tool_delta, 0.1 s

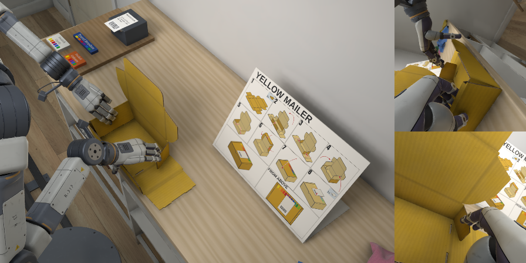R -181 983 709, 8 98 20, 88 -17 45, 96, tips 13 -27 117, 21 104 125, 4 110 124, -12 107 122, -28 105 102. L -302 991 900, 49 85 16, -53 15 83, 17, tips 15 -43 123, 24 -77 128, 4 -74 128, -13 -74 121, -18 -32 72. Base. Camera 1907, 0 77 64, 100 0 0

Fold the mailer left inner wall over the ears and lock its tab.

R499499503501500500500t503521508i500501500m500498501r501499500l500500501 L499499501500500500485t501494498i500504500m500500500r500500500l500500500 B500500500
